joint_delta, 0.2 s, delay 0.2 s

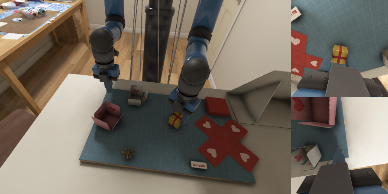R joints -7 -4 111 0 -107 6, 402 -176 80, 0 0 -100, 1 -100 0, 0. L joints -12 12 90 0 -103 -23, 500 128 74, -1 1 -100, -57 -82 0, 45. Torso joints 747. Base. Camera 849 10 537, -68 -3 -73, -12 99 6

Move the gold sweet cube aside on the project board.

R501501499501500499501 L466666252502584813494 B500500500
